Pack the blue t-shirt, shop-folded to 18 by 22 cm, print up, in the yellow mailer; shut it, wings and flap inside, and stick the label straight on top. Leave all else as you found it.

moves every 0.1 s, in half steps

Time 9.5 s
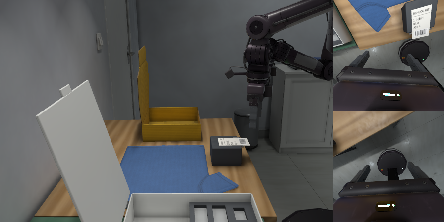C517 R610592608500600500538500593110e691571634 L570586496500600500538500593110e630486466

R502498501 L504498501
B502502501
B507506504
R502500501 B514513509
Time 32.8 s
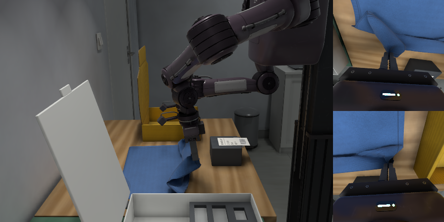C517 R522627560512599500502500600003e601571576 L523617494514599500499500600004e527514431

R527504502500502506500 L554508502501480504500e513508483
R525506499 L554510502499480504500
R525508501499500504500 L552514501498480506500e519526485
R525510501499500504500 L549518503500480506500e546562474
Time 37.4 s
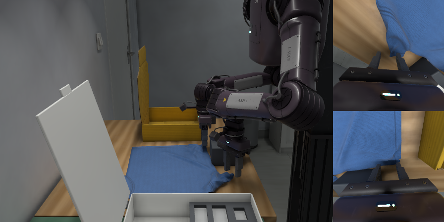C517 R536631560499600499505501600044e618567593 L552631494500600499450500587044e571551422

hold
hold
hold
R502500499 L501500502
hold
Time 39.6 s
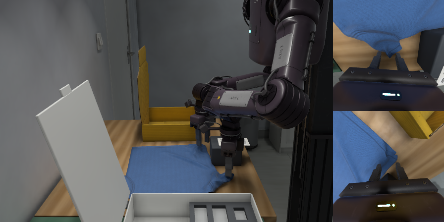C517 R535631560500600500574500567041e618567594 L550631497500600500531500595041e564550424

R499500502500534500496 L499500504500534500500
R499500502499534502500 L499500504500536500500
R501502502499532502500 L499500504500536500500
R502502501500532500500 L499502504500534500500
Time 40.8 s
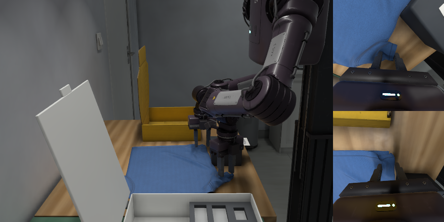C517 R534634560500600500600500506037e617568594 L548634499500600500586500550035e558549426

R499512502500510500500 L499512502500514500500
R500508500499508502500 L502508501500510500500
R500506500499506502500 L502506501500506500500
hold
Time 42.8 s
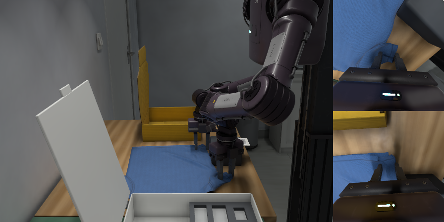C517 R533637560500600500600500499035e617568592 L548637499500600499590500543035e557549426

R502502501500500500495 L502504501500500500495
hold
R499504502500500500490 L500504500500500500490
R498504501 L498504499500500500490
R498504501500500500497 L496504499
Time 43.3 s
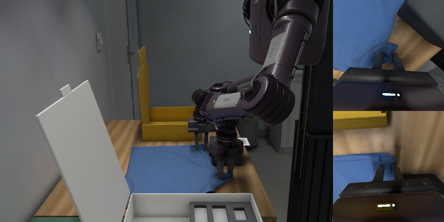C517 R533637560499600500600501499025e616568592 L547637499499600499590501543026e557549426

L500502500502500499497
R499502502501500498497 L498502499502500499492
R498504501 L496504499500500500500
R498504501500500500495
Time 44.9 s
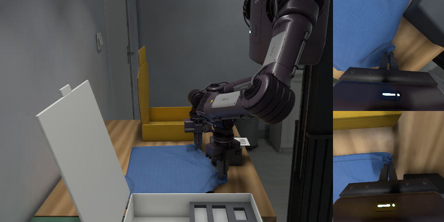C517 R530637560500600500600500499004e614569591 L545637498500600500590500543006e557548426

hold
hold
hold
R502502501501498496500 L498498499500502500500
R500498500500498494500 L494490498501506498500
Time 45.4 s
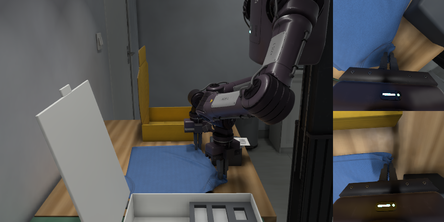C517 R529637560501600500600499499004e613569591 L544637497500600500591500542006e557548426

R500494500500500494500 L492482500504508495500
R499490502500500494500 L492474500504510493500
R498488501500498492500 L489470501502514492500
R498486501499498491500 L485468502502514492500e469482505
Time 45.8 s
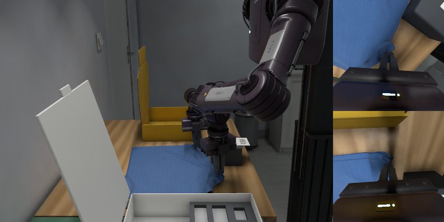C517 R529635560507600500600493500004e611570589 L542631497506600502594494534006e554546425

R496486501499500491500 L480468502503514490500e458474506
R494486500501500490500 L477470501503516490500e458470508
R494488500501500490500 L475472501503516490500e460470509
R494490500499500489500 L473474500501516490500e459470511
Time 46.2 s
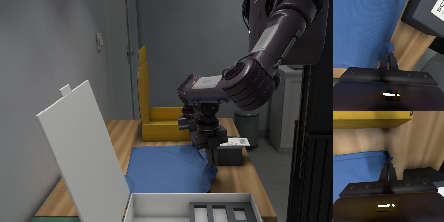C517 R527633560514599500599486500004e606571587 L536625497513599503597487522006e546539426

R496490501499498489500 L472478502501516490500e458470514
R493490502501498490500 L470480501501516490500e460470515
R493494502501500490500 L468484501501516490500e461470517
R491494501499500489500 L466486502501516490500e462470522
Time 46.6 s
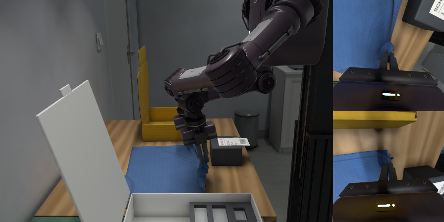C517 R525631560522598500598478500004e601572584 L528621497521598502597479510006e537533429

R492494500499498489500 L466490500501516490500e463472524
R491494501501498490500 L468494501501516490500e465472527
R491496501501500490500 L468496501501514490500e465474533
R492498500499500489500 L466500500499514489500e466474538
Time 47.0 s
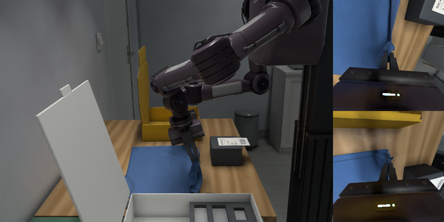C517 R523630560530595500595470501004e595572582 L521620497529596500596471499006e529526435

R494500500499500491500 L466504500499516491500e464476543
R493500502500500492500 L468506503499516491500e467478546
R493500502501500490500 L470508501499516491500e470480551
R493500502501498490500 L470512501499516491500e472482556
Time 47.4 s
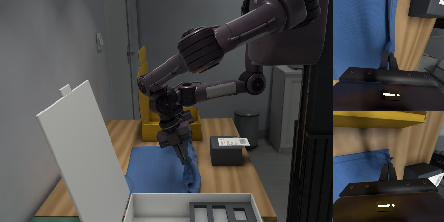C517 R521630561537593501593463501004e589572580 L513622497536593495592464488006e522521445

R494504500499498489500 L473518500499516491500e475486561
R494504500499500489500 L475518501499516491500e478490566
R496504501500500492500 L477520499499514491500e481494569
R496504501500500492500 L481520500499514491500e487500571
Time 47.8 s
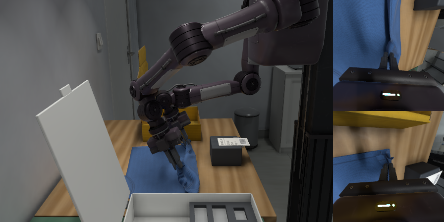C517 R519631561544590501590456502004e584572579 L507626497542590489587456478006e517519459

R498504499500498492500 L487520500499514491500e494508569
R498504499500498492500 L487520500498512493500e499512566
R500506500500500494500 L490520499497510495500
R500504500499500496500 L494516500497508497500
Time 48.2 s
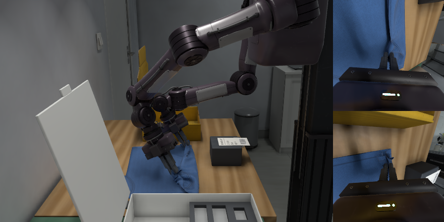C517 R518633560549587501587451502004e580571577 L504631497546587484583451471006e516521472

R500502500499500496500 L498512499499506498500
R500502500 L500508500499506498500
R502502501501500498500
hold
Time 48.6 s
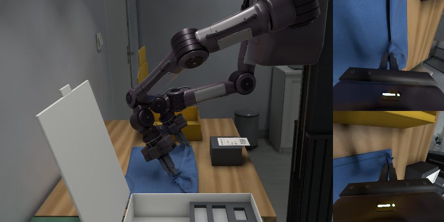C517 R518633561551586501586449502004e578571577 L503633497546587482581450469006e518524478

R502498501
hold
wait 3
L505496497
hold
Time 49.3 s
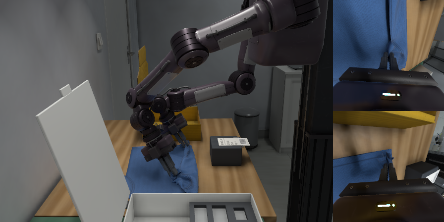C517 R518633561551586501586449502004e578571577 L503632497546587482581450469006e517523477

hold
hold
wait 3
R502500501500500500515 L502500499500500500513
R502502501 L502502499
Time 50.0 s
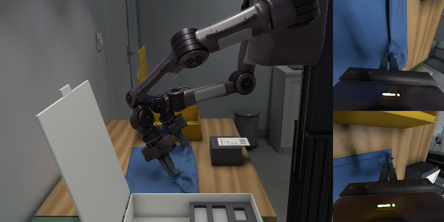C517 R518634561551586501586449502004e578571577 L503633497546587482581450470006e517523477

R502502501 L504502499
R502502499
R501500498 L500500500
R496500499 L498500501502500501500
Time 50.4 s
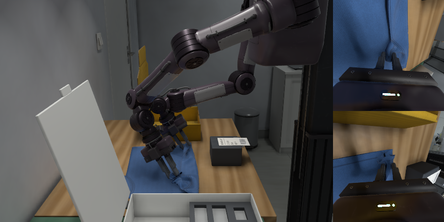C517 R518634560551586501586449502019e578571577 L503633497546587482581450469019e518524478

R489498501500500506500 L491498501503500505500
R483498501500500513500 L484498504505500512500
R481500500499500516500 L480498504505500516500
R480502498500500519500 L479500506507500517500
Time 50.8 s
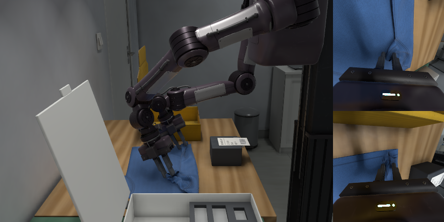C517 R513634560542591501591458502019e578571577 L499633498538591485585459468019e517522474

R479500500500500521500 L477500506509500519500
R477500501499500523500 L475500507508500521500
R477500501499500523500 L475498507506500521500
R477500499500500521500 L477498508507500519500
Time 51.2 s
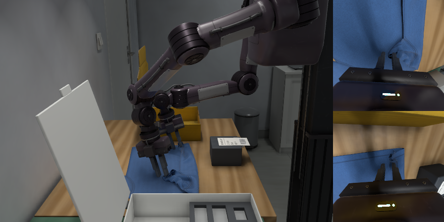C517 R508635560526596501596474503019e581571579 L493634500524597490590474466019e516519466

R477498499498500520500 L475496507507500519500
R477492499499500518506 L473492506507500517506
R472476496504500516500 L470476501506504514500
R467460490507500512511 L467458498507510512511
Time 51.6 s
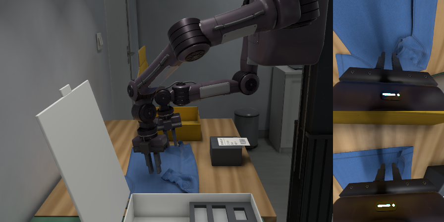C517 R502631560514599502599486502019e583572581 L486630500512599495592487462019e516516460

R466450488507500512500 L464450495505512512500
R469448486505500510506 L466448494503512509513
R471448487506500508500 L469448493504510507500
R472448489506500506500 L471446493503508505500
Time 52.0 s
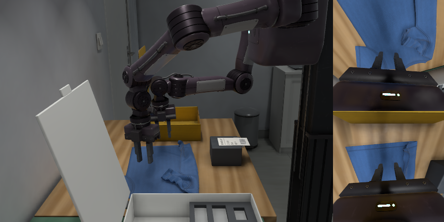C517 R494620556506600507600493502032e577571583 L478619499505600497589495455032e515508455

R476446490505500506500 L471446491501508502500e496464499
R478446489505500504500 L474446490501508502503
R478446489505502504500 L476446490503506505500
R478446489505502506504 L476448489503506505500
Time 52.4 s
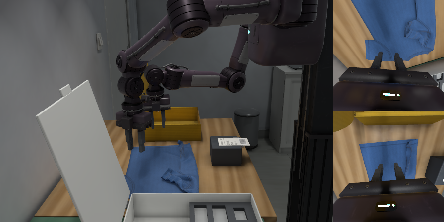C517 R488608554503599511600497501032e570569584 L472607497502600499586498450035e515500452

R482448490505500506500 L479452487501506502500
R487454494503500503500 L482456490501506502500
R490466497504500501500 L488466492
R495476496 L495476494500502500500
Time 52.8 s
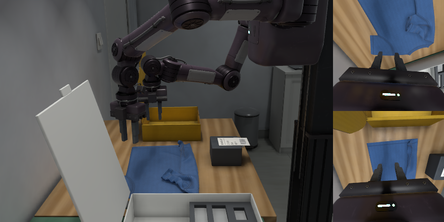C517 R485599552501599514600499501036e564567585 L468599494500600500585500447035e516495449

L499488498500502500500
R502496501 L502496501
hold
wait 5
L501500502
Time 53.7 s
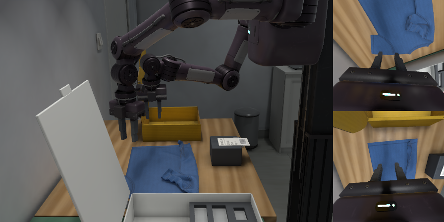C517 R485598552501599514600499501036e563566585 L467598494500600500584500446035e516495449

hold
hold
hold
R503502503 L504500501
R503512503e499514496 L504512501e498512506
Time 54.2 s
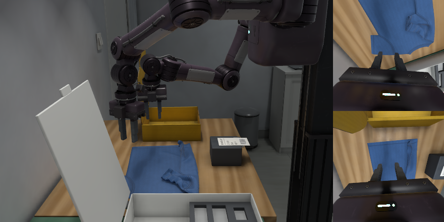C517 R485599552501599514600499501036e563566585 L467599495500600500584500446035e516495449

R502528501e500530494 L502528501e498528506
R502540501e497538495 L502540501e498542506
R500548500e499540498 L502548501e498550506
R502548501e498540499 L502548501e498548506
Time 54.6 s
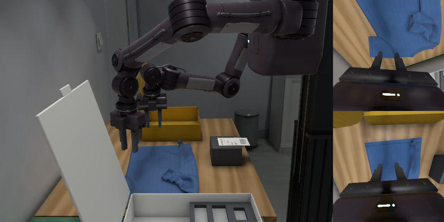C517 R485609552501599514600499501036e564574584 L467609495500600500584500446035e516503450

R504540501e498540499 L502540501e499542504
R501538502e496540499 L502536501e499542504
R502540501e497540497 L504538501e499544504
R502538501e497540497 L504538501e499544504
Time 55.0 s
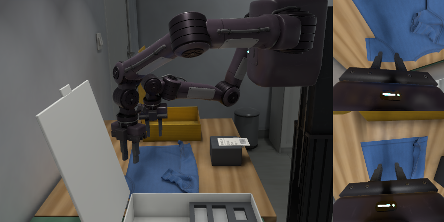C517 R485618552501599514600499501036e564584584 L467618495500600500584500446035e516512450

R502538501e497540497 L502538501e499544504
R502536501e496540499 L502536501e499542504
R502528501e494538498 L502528501e499536502
R501514502e494524498 L502514501
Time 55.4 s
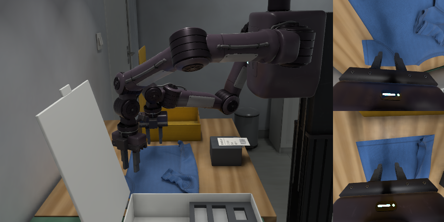C517 R485626552501599514600499501036e563593584 L467625495500600500584500446035e516521450

hold
hold
L504500501
hold
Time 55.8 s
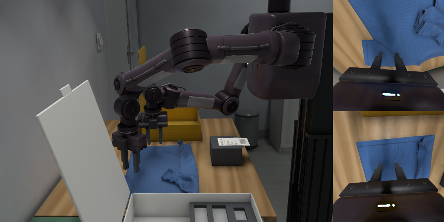C517 R485626552501599514600499501036e563594584 L467625495500600500584500446035e516522450

hold
R495500503 L493500502
R481500507499500502500 L482500503
R466500515 L471500506
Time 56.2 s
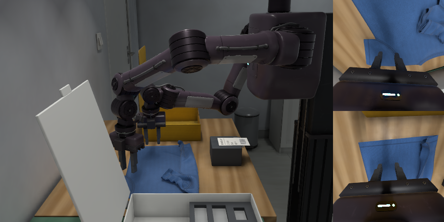C517 R482626553500599514600500501036e562593584 L464626495500600500584499446035e515522451

R454502520 L460502509499500502500
R452504519 L455506509
R455508518 L458508508
R462510516 L465510506
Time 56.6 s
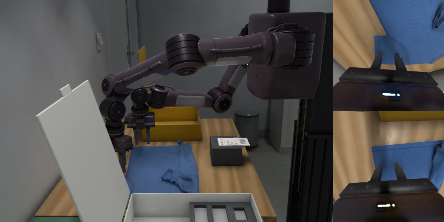C517 R471628557501599514600499501036e555590582 L454627497500600500584500446035e513525461

R468510515 L471512506
R476512511501500502500 L477514506
R483514509 L484516504
R487518509 L491520501
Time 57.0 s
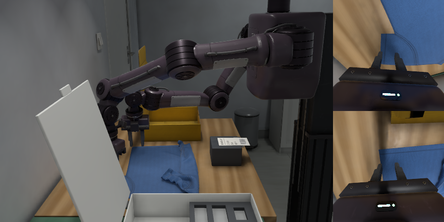C517 R466631560500599514600500501036e552588581 L449631498500600500584500446035e513530470

R492524506 L498524501
R497524503 L500522500
R499518504 L502516501
R501510502 L504508501
